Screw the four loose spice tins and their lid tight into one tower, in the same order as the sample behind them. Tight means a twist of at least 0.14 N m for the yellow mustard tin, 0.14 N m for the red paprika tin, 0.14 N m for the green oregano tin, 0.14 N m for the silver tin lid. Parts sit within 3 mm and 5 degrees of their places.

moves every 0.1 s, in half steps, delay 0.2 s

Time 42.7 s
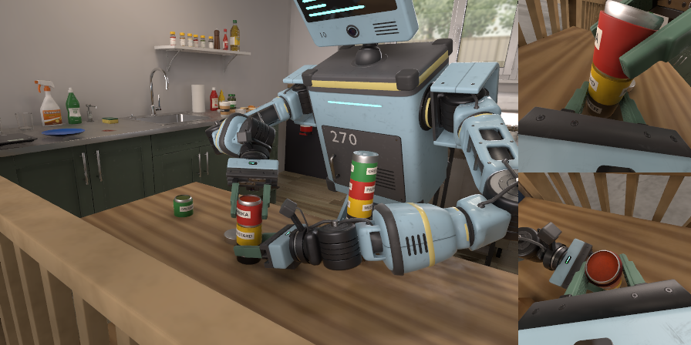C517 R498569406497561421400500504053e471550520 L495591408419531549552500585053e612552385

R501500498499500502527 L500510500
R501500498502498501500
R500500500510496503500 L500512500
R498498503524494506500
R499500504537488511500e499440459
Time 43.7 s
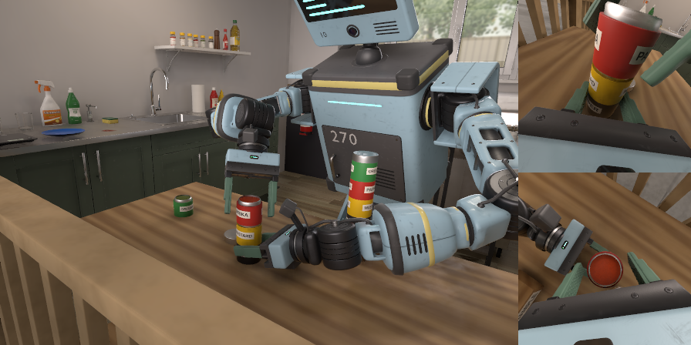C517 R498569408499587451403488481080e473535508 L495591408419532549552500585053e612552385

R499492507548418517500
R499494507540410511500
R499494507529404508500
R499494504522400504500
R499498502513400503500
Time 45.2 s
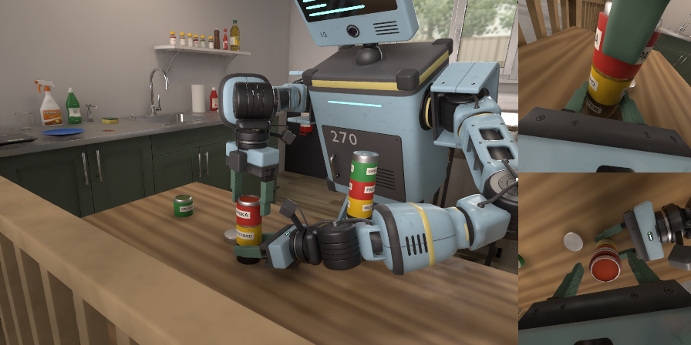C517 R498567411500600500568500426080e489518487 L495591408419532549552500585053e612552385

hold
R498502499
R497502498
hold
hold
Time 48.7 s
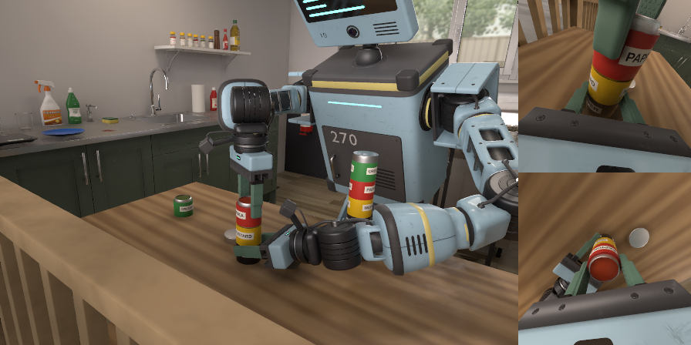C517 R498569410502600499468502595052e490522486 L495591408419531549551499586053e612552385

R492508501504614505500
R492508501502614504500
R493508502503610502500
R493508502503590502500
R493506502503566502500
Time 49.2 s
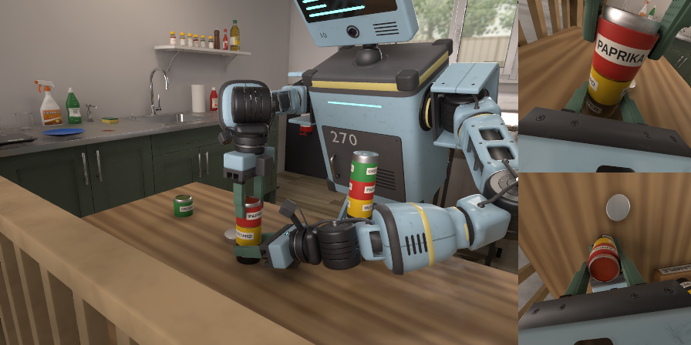C517 R498569409501600498565501576052e490523486 L495591408419532549551500586053e612552384

R493506502504538501500
hold
hold
R498502499500500500500
hold
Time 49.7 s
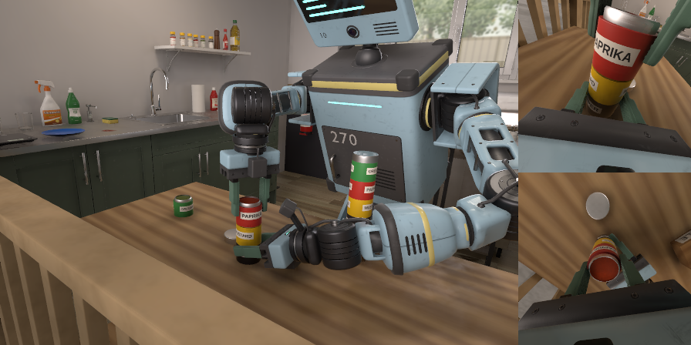C517 R497569409500600499590500544052e491524486 L495591408419532549551500586053e612552384

hold
hold
hold
hold
hold
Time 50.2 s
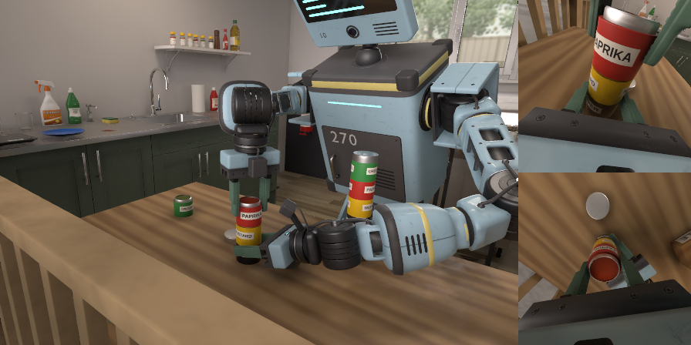C517 R497569409500600498590501544052e490524486 L495591408419532549551500586053e612552384

hold
R498502499500500500511
hold
hold
R499502502503486500500
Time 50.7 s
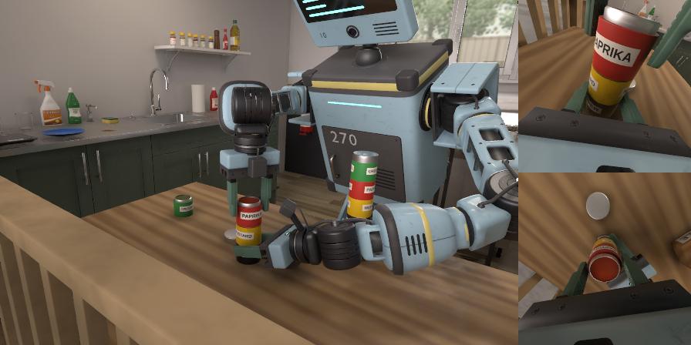C517 R497569409500600498590501544063e490524486 L495591408419532549552500586053e612552384

R496504502503464500500
R496504499503434500500
R496502499501406498500
R498500499501392498500
R497502500501388498500
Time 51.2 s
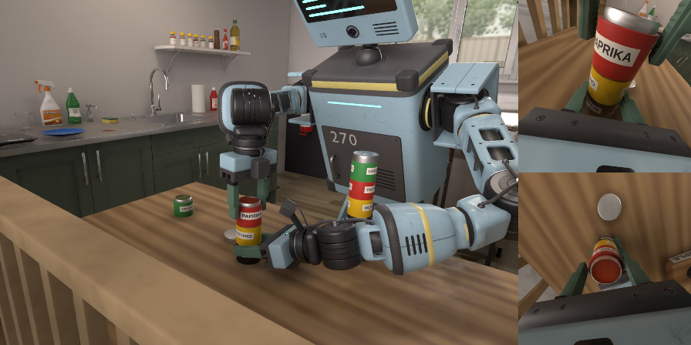C517 R497570409500600500568500573063e491524486 L495591408419532549552500586053e612552384

R500502500501386498500
R500500500500386497500
R498500499500386497500
R498500499501386498500
R500500497501386498500
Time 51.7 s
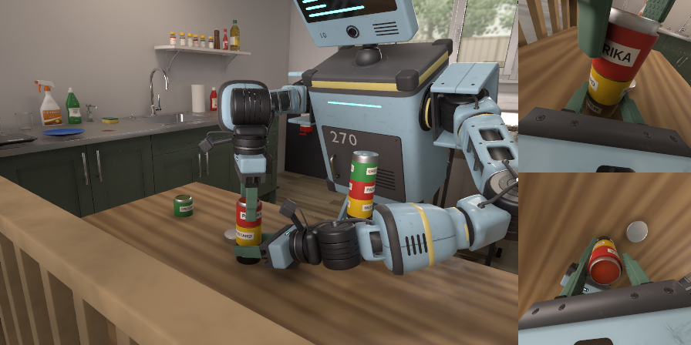C517 R497570410500600499471501596063e490522486 L495591408419532549552500586053e612552384

R501500498501386498500
R500502500501386498500
R498502499501386498500
R498502499502386497500
R498500499502386497500
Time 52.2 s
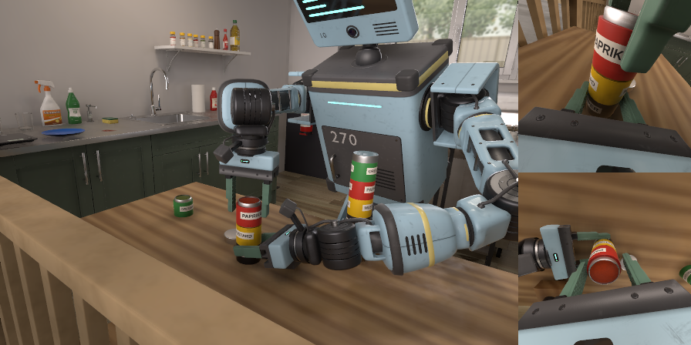C517 R497570410500600500402500522063e490521486 L495591408419532549552500586053e612552384

R498500499500386497500
R498500499500386497500
R498502499501386498500
R500500500501388498500
R500500500501388498500
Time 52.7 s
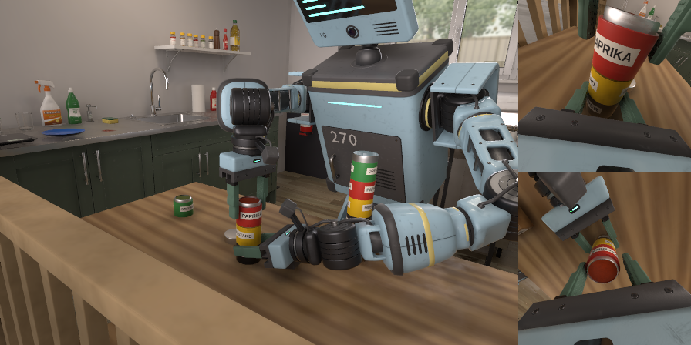C517 R497570410500600500434500425063e490520486 L495591408419532549552500586053e612552384

R498500499501386498500
R498502499501400498500
R498502499501424498478
R498502499501454498500
R500502500501480498500
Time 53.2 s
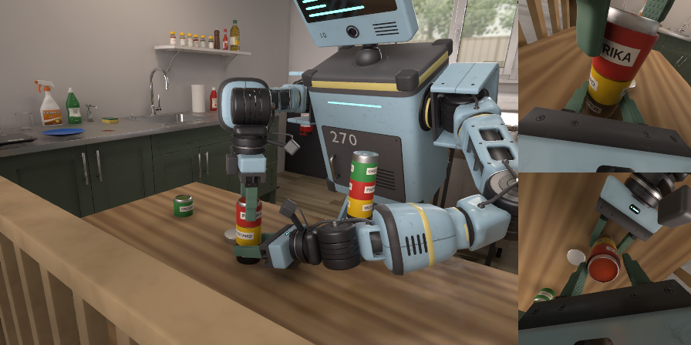C517 R497570410500600500525500403062e490519486 L495591408419532549552500586053e612552384

hold
hold
R500502500500516500500
R500502500500538500500
R498502499500566500500
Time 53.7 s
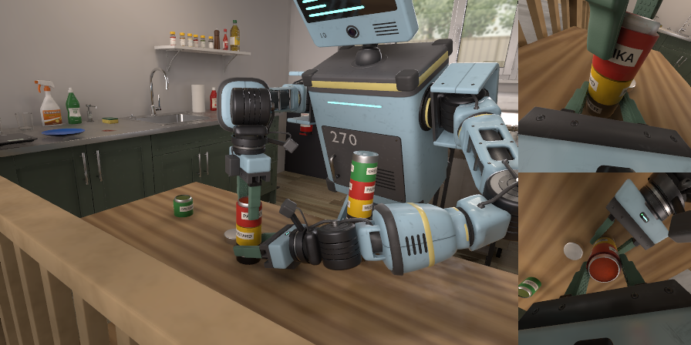C517 R497570410500600500538500407053e490519486 L495591408419532549552500586053e612552384

R500502497499592502500
R500502497499608502500
R500502497499612502500
R500502497498612503500
R498502496499612504500
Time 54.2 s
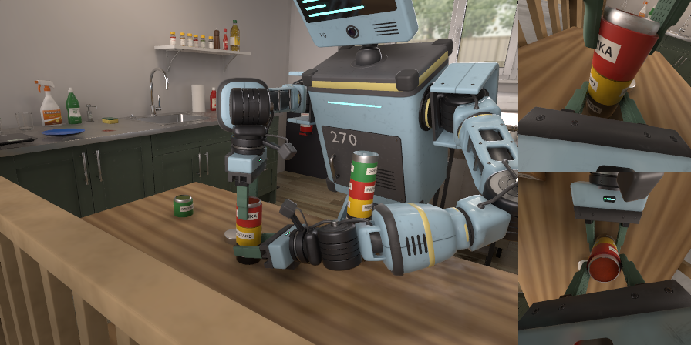C517 R497570410501600500463501407053e490519486 L495591408419531549552500586053e612552385

R496502495499612504500
R496502495498614506500
R496502495498614506500
R495502494498612506500e502512501
R494502495498612506500e501510498
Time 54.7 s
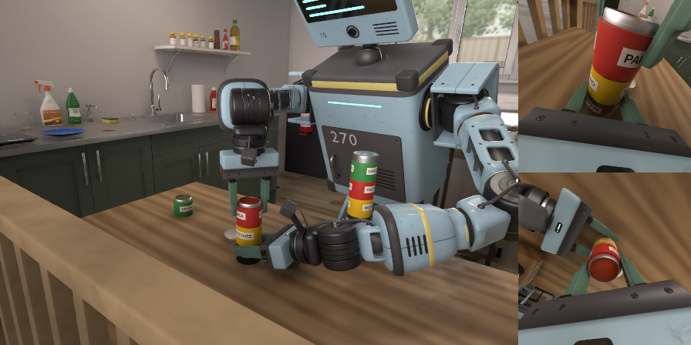C517 R497570410501600501401502485053e490520486 L495591408418531549551500586053e612553385

R494504495499614507500
R492504497499614507500
R492504497501614506500
R491504498501612506500
R491504498502612507500
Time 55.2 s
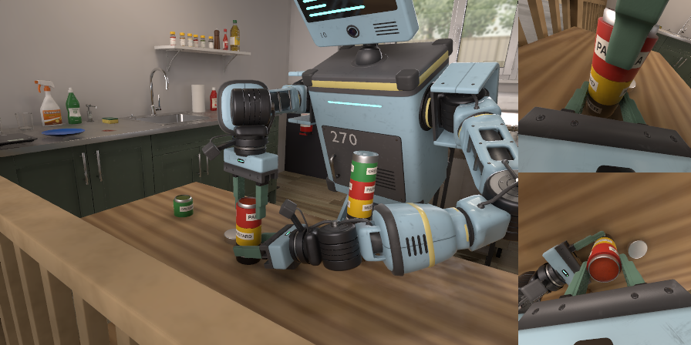C517 R498570410502600499437502578052e490522486 L494591408418531549551499586053e612552385

R490504500504614505500
R490504500504614505500
R492504501504604505500
R492502501505588504500
R492502504503570502500
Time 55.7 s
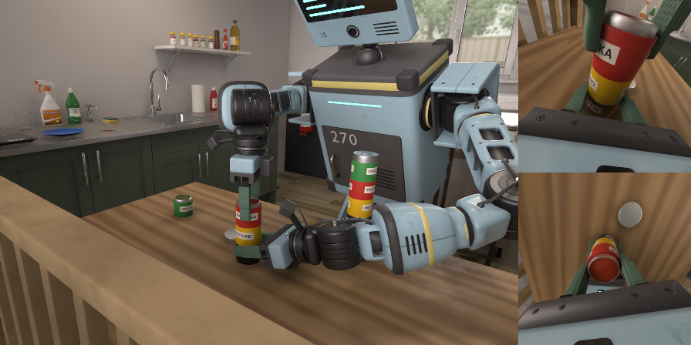C517 R498570409501600498535501594052e490523486 L494591408419532549551499586053e611552384

R492502504503554502500
R493502502503542502500
R493502502504532501500
R493502502503520500500
R495502504503510500500
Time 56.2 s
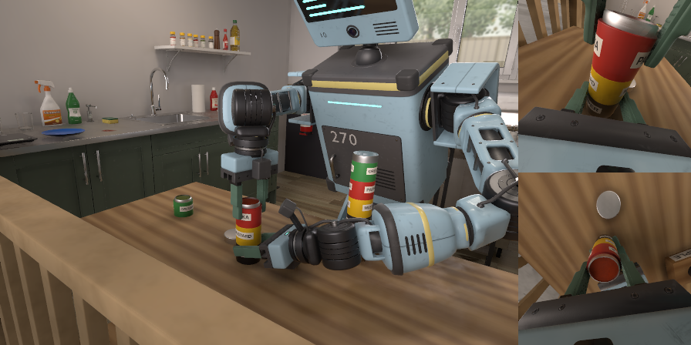C517 R498570409500600498577501563052e490524486 L494591408419532549552500586053e611552384

hold
hold
R498500499500500500500
hold
hold
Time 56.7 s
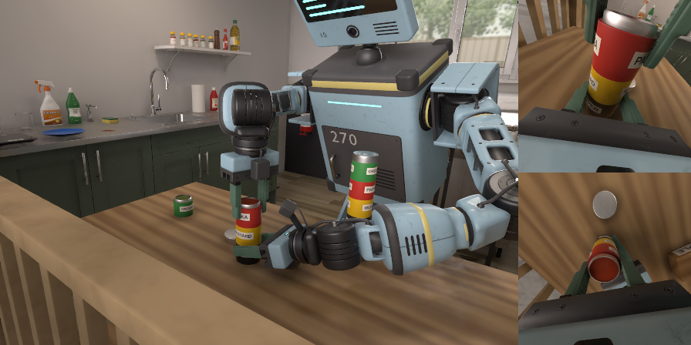C517 R498570409500600498581501558052e490524486 L494591408419532549552500585053e611552385

hold
R498500499
hold
hold
hold
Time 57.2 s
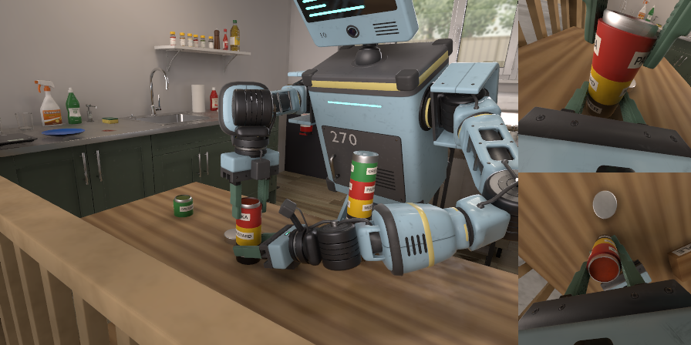C517 R498570409500600498581501559052e491524486 L494591408419531549552500586053e612552385

R498500499500500500516
hold
hold
hold
R500502500500500500505
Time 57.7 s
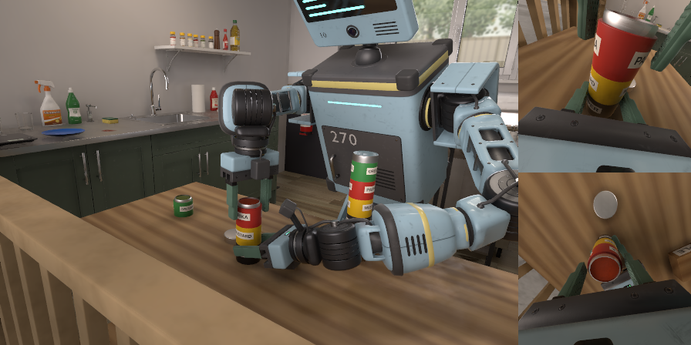C517 R497570409500600498581501559068e491524486 L494591408419531549552500586053e612552385

R499492502500494500500
R494476501496484502510
R488460506488466506500
R481452515483446509500
R467466535479438514500
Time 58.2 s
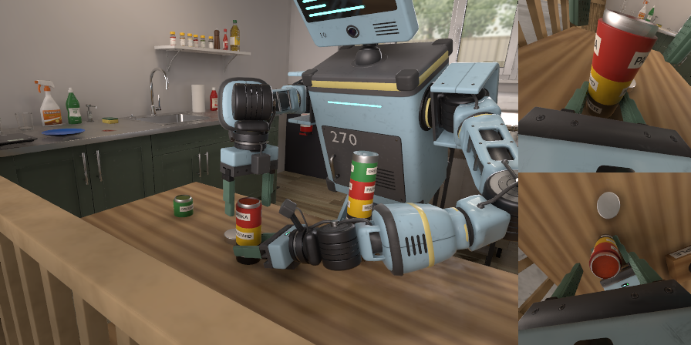C517 R497567409499600496576504565083e490522487 L494591408419531549552500586053e612552385

R457496555478438516500
R450518568481438518500
R447522568482440519500
R450522568483442522500
R450522568485444526500
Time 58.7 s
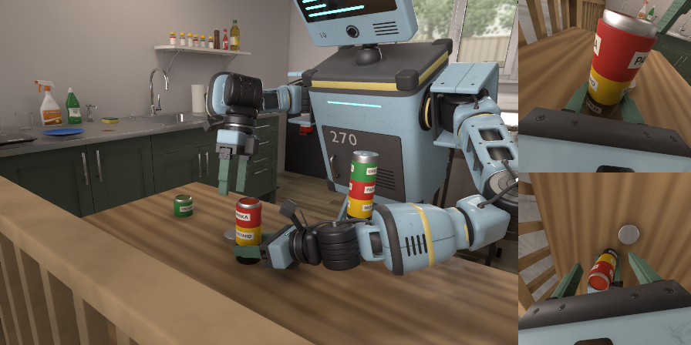C517 R487563422491596473527528592083e472523507 L494591408419531549552500586053e612552385

R449522569485444529500
R449522569485444532500
R449522569487446533500
R449522569487448536500
R449520569486450537500
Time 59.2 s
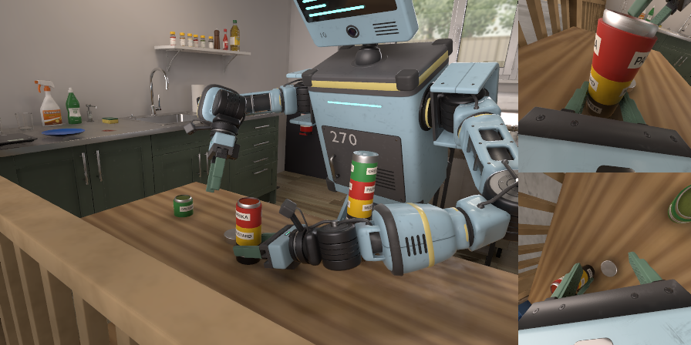C517 R473568441485587453469541586083e460529537 L494591408419531549552500586053e612552385

R449520569488452539500e508498617
R448520571490452543500e516492613
R449520569490454545500e524492610
R453520567490458545500
R455518564491462544500
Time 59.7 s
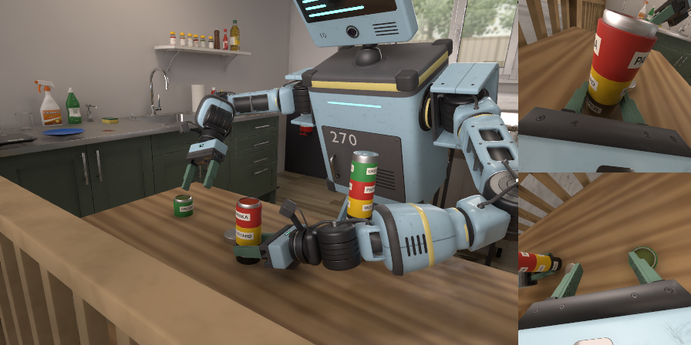C517 R460573460480573435422528555083e461530569 L494591408419531549552500586053e612552384

R462514552492470537500
R471510538495478526500
R483506522498488516500
R494502508499496507500
hold
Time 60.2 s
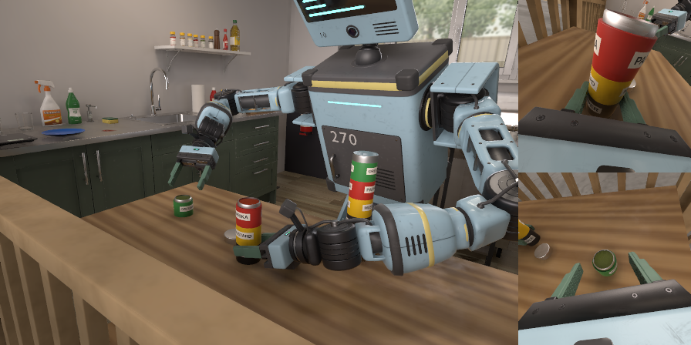C517 R450577474477561424404501530083e468528590 L494591408419531549552500586053e612552385

hold
hold
R500516490
R500532480
R500552467
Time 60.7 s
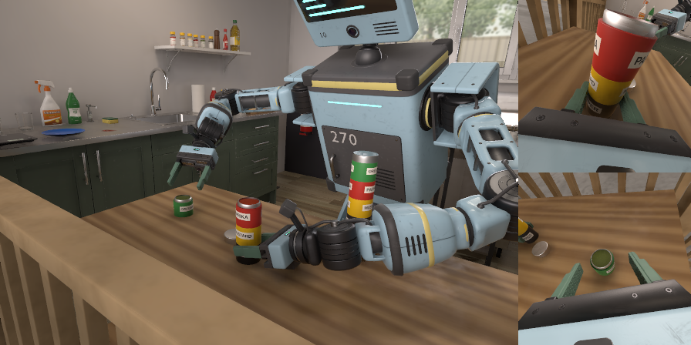C517 R450577474477560424404500529083e469528591 L494591408419531549552500586053e612552385

R498560460
R497552462
R493534469e490518467
R496518482
hold
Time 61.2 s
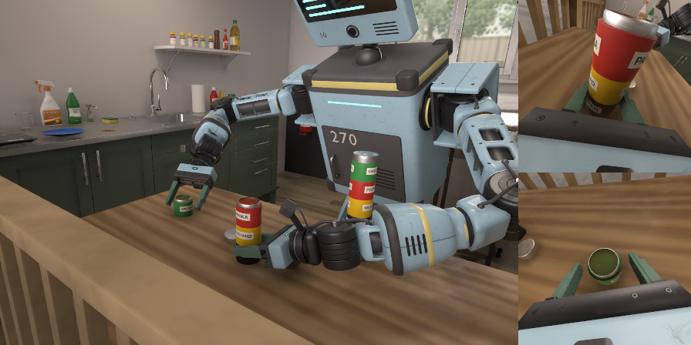C517 R449590465477560423404500529083e466535582 L494591408419531549552500586053e612552385

hold
R499500502500500500460
R497500500500500500460
R498500499500500500462
hold
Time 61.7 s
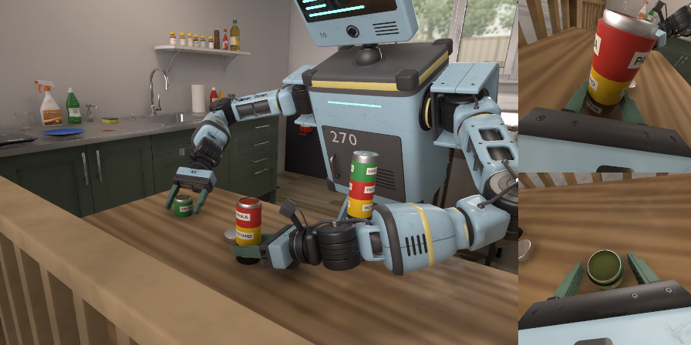C517 R449591464477560423404500529072e465536580 L494591408419531549552500586053e612552385

hold
hold
hold
hold
R502482501500498500500
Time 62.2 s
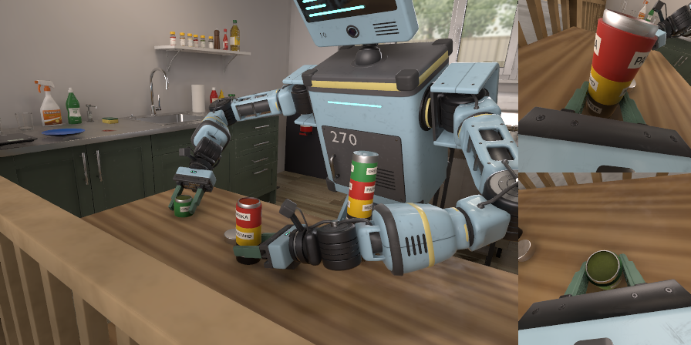C517 R449591464477560423404500529053e465536580 L494591408419531549552500586053e612552385

R508462499500496500500
R524442483500492500500
R542432459500488500500
R557434440500488500500e482482455
R565442429500488500500e479486438
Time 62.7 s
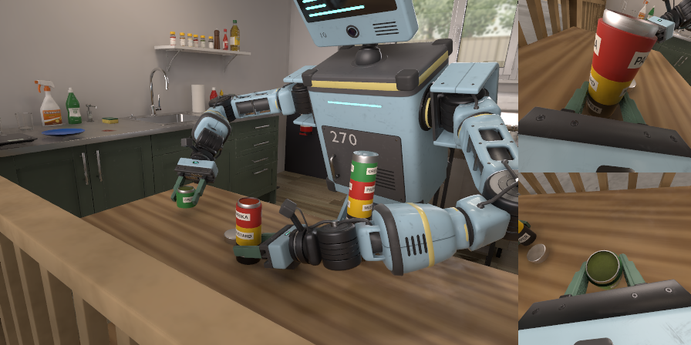C517 R453582462480560422403500525053e465533580 L494591408419531549552500586053e612552385

R567446423500488500500e481492427
R566446422500488500500e485492422
R569448424501488498500e487488419
R566446425500488500500e491484417
R564448428500488500500e495484418
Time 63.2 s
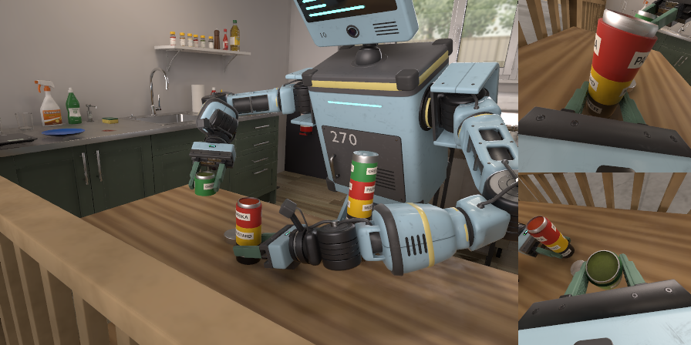C517 R470566443489560421401500514053e460530564 L494591408419531549552500586053e612552385

R560450433498490499500e500482422
R548464448498492499500e502484438
R531474463
R515486481500498500500
hold
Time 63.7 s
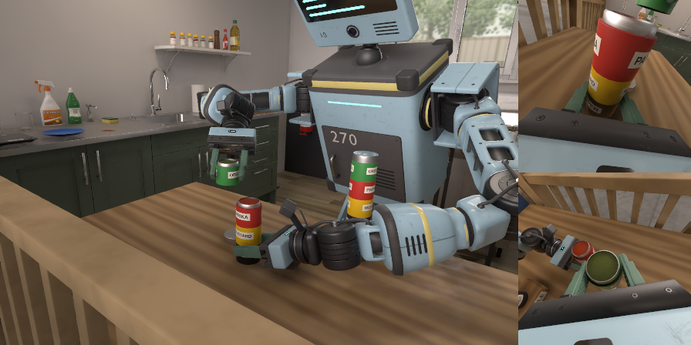C517 R486554427497560420400500505053e459526543 L494591408419531549552500586053e612552385

hold
hold
hold
R507502488
R516502472
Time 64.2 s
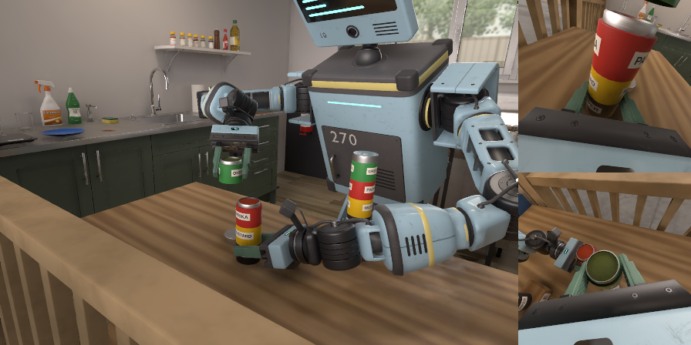C517 R487553425497560420400500504053e459525540 L494591408419531549552500586053e612552385

R527502452
R535502439
R538504431e522500426
R535508436e523500432
R523516457
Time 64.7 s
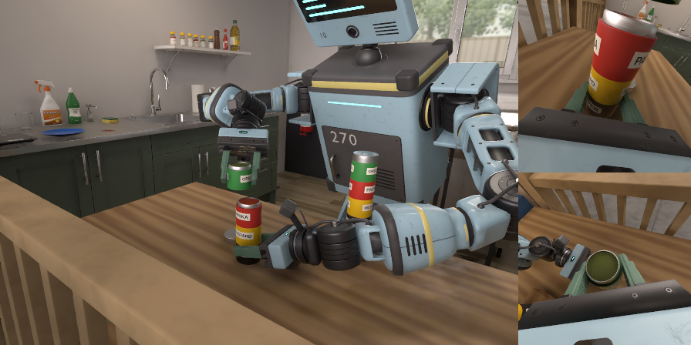C517 R494553414497560420400501504053e462526529 L494591408419531549552500586053e612552385

R511524483
R501520496
R498516499
hold
hold
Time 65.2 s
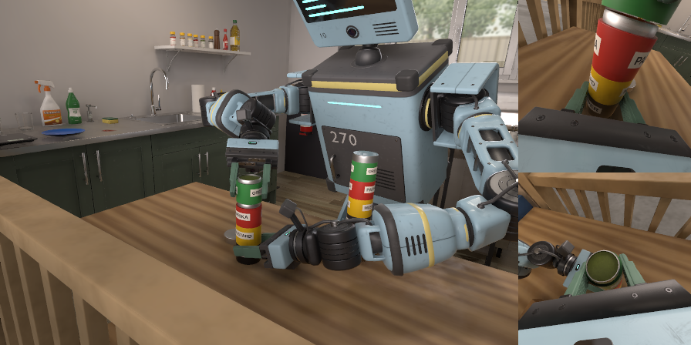C517 R498558406497560420400501504053e465528519 L494591408419531549552500586053e612552384

R500502500
hold
R500502500500500500527
hold
hold
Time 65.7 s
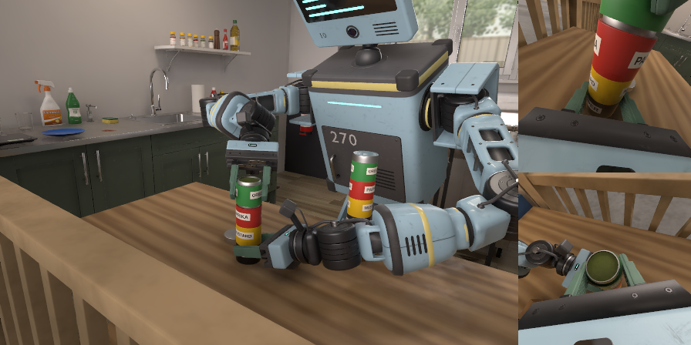C517 R498559406497560420400501504053e466529519 L494591408419531549552500586053e612552384

hold
R498500499502500501500
R497502500512498504500
R499502502524494506500
R499500502538488509500
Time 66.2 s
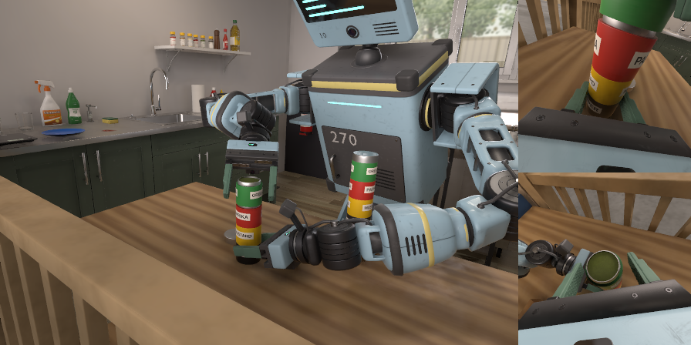C517 R498559406497561421400500504080e466529519 L494591408419531549552500586053e612552384

R499502504550480514500
R499500507555466520500
R498500509557454521500
R500498510557442521500
R501498508554430522500
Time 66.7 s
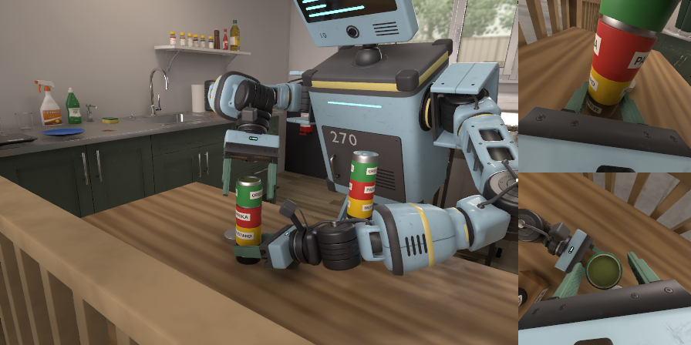C517 R497559407498587451403488481080e471516508 L494591408419531549552500586053e612552384

R499496507546420518500
R498496506540414511500
R499498504532408507500
R500498503522404504500
R499498502513402503500
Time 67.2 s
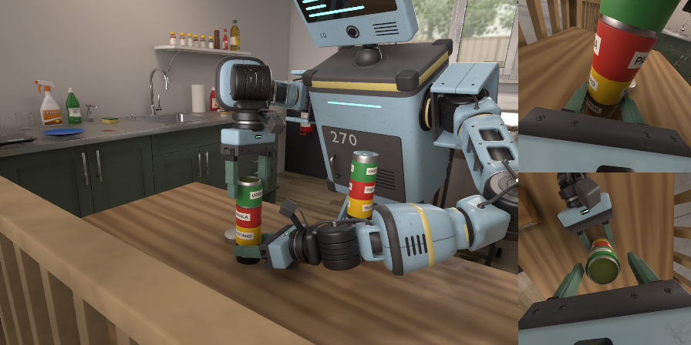C517 R497559409501600492442494419080e485509491 L494591408419531549552500586053e612552384

R497500500506400499500
R498502499501400498500
R497502500500402500500
R497500500500416500500
R498500499501434498500
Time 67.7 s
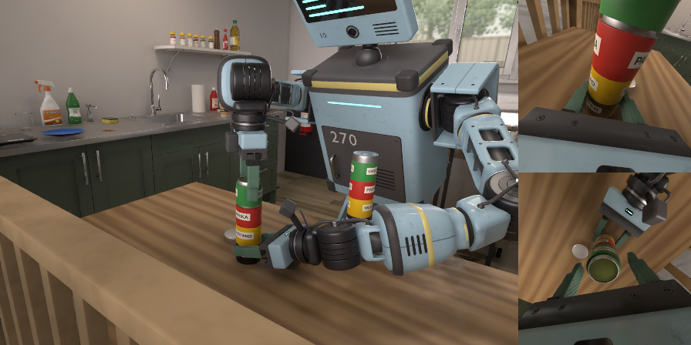C517 R497559410500600500530500404080e491509486 L494591408419531549552500586053e612552384

R500502497501462498500
R501502498500486500500
hold
hold
hold
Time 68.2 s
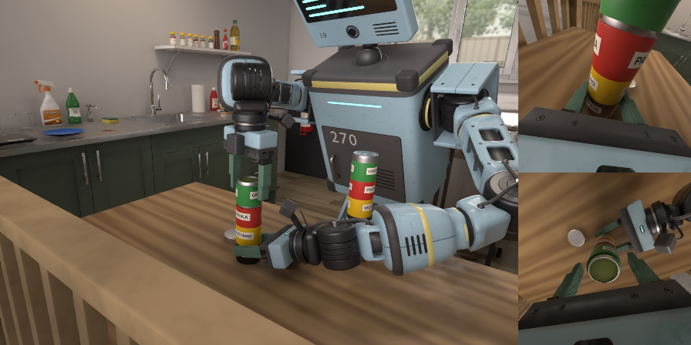C517 R497559410500600500565500424080e491510486 L494591408419531549552500586053e612552384

R499500502500500500482
R499500502500500500461
hold
hold
hold
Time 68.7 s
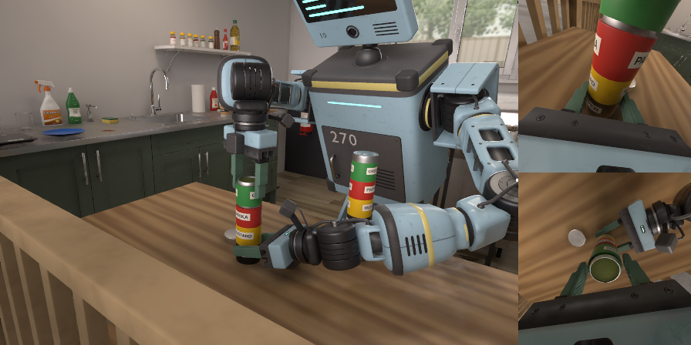C517 R497559410500600500565500424056e490509486 L494591408419531549552500586053e612552384

R497502500500504500500
R497502500500524500500
R497502500500548500500
R497502500500578500500
R497502500499600502500
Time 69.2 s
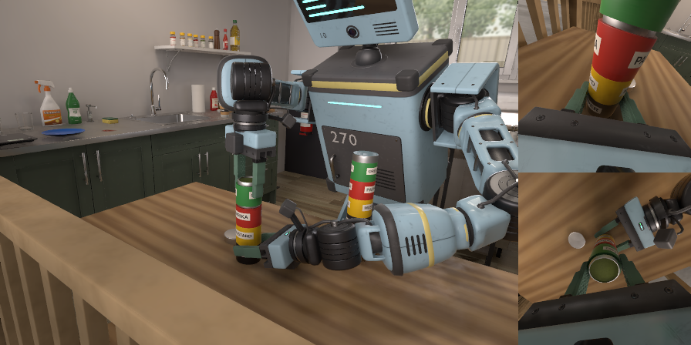C517 R497559410500600500556500417052e491509486 L494591408419531549552500586053e612552384

R498502499499610502500
R498502499500612503500
R498502499499612504500
R498502499499612504500
R497502498498612503500
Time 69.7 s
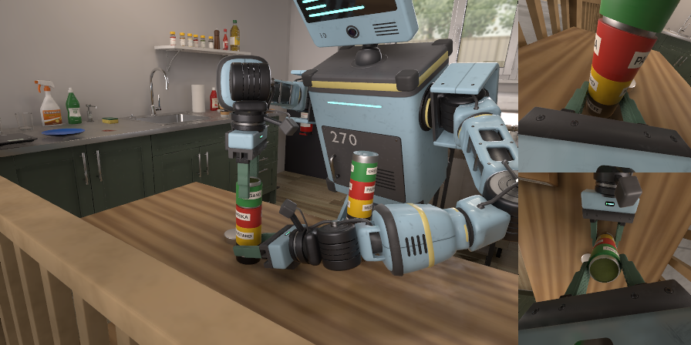C517 R497559410501600501465501406052e491509486 L494591408419531549552500586053e612553385

R497502498499612504500e502490501
R497502498499612504500
R497502498499612504500
R494502498499612504500
R494502498501612506500
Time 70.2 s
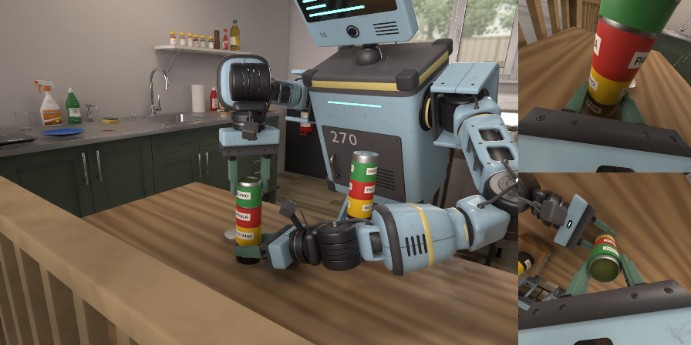C517 R497559410502600500402502482052e491508487 L494591408419531549552500586053e612552385

R494502498499612507500
R494502498499612507500
R494502498501612506500
R494502498501614506500
R493502499504614505500
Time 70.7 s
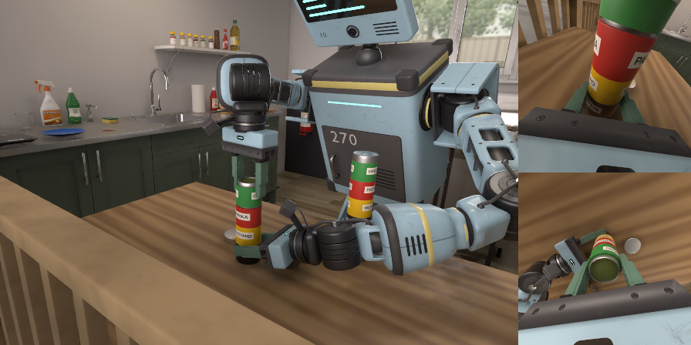C517 R498559410502600499435502576052e490507487 L494591408419531549552500586053e612552385

R494500501504612505500
R494500501504612505500
R494500501502612504500
R494500501503612502500
R494500501503608502500
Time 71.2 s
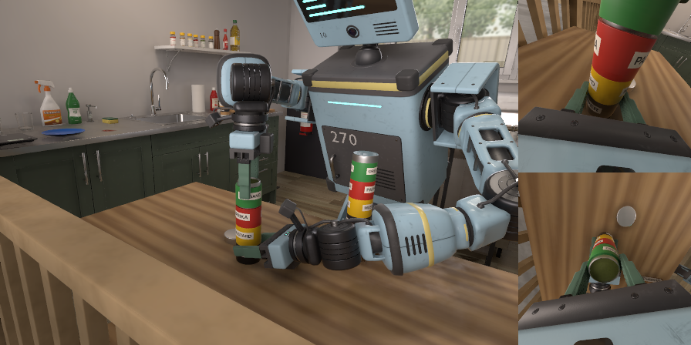C517 R497559410501600499533501594052e490506487 L494591408419531549552500586053e612552385

R496500502503590502500
R496500502503566502500
R496500502502536501500
hold
hold
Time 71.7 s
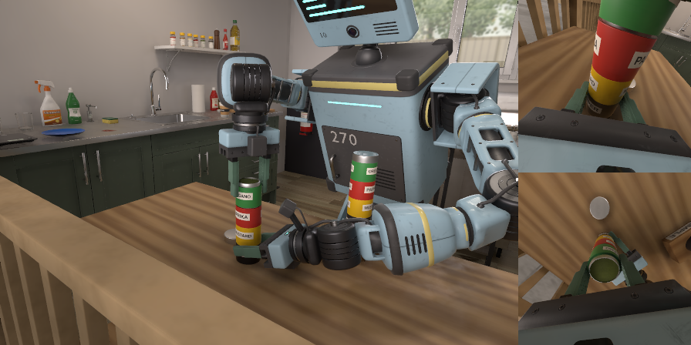C517 R497559410501600499591500542052e491505487 L494591408419532549552500586053e611552384

hold
R497500500502498501511
hold
hold
hold
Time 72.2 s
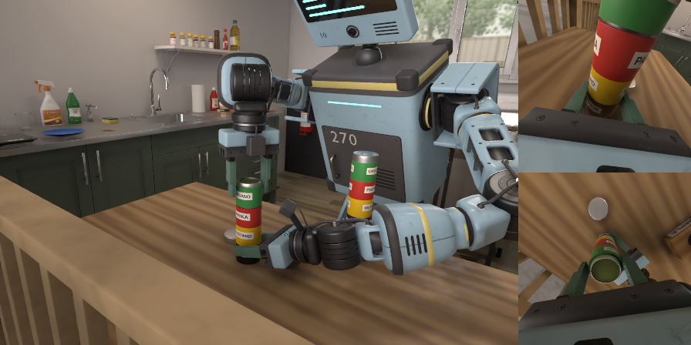C517 R497559410500600499591500540063e491505487 L494591408419531549552500586053e612552385

R500500500500488500500
R498500499501464498500
R498502499501436498500
R500502500501408498500
R500502500500392500500
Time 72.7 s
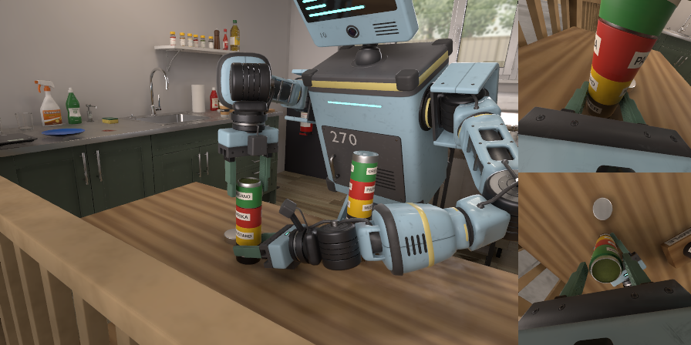C517 R497559410500600500582500557063e491505487 L494591408419531549552500586053e612552385

R498500499500386500500
R498500499501386498500
R500500500501386498500
R500502500501386498500
R498502499501384498500
